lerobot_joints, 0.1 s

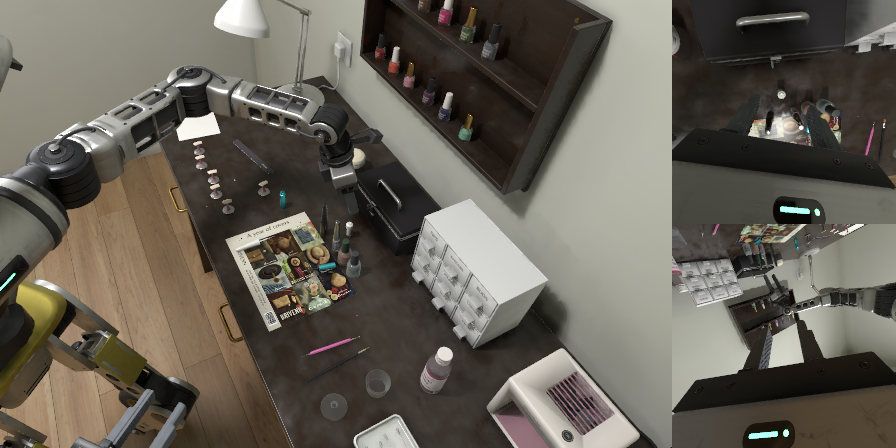R joints 51 60 -53 124 -47 37 -54, 364 -43 274, 4 99 -16, -100 5 5, 36. L joints 84 80 -84 85 -99 77 33, 460 530 141, 24 12 -96, 45 -90 0, 65. Torso joints 344. Camera 612 -190 889, -16 64 -75, 95 30 5
{"right_j1.pos": 50.6, "right_j2.pos": 60.4, "right_j3.pos": -52.7, "right_j4.pos": 124.4, "right_j5.pos": -46.9, "right_j6.pos": 37.2, "right_j7.pos": -53.7, "right_grip.pos": 32, "left_j1.pos": 84.1, "left_j2.pos": 79.8, "left_j3.pos": -83.9, "left_j4.pos": 85.2, "left_j5.pos": -99.3, "left_j6.pos": 77.3, "left_j7.pos": 32.7, "left_grip.pos": 59, "t1.pos": 343.7}

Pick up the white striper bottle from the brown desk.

{"right_j1.pos": 42.3, "right_j2.pos": 53.4, "right_j3.pos": -46.3, "right_j4.pos": 119.6, "right_j5.pos": -41.4, "right_j6.pos": 42.7, "right_j7.pos": -58.6, "right_grip.pos": 32, "left_j1.pos": 84.4, "left_j2.pos": 79.5, "left_j3.pos": -84.1, "left_j4.pos": 84.5, "left_j5.pos": -99.2, "left_j6.pos": 77.6, "left_j7.pos": 32.7, "left_grip.pos": 59, "t1.pos": 342.4}
